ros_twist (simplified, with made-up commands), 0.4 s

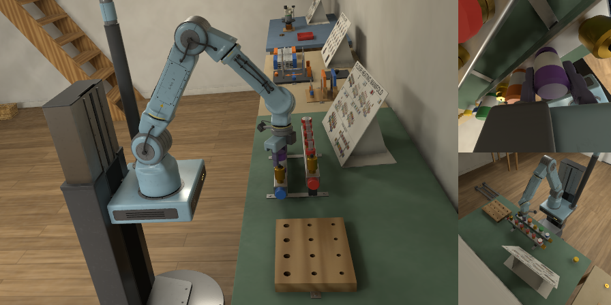R 502 -28 937, -1 0 -100, -50 -86 0, 41. Base. Camera 536 -1285 1591, -15 89 -44, 99 11 -11

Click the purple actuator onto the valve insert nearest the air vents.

twist: {linear: {x: 0.000, y: -0.002, z: -0.024}, angular: {x: 0.00, y: 0.00, z: 0.00}}
gripper: {position: 0.031}
cmd_vel: {linear: {x: 0.000, y: 0.000}, angular: {z: 0.000}}
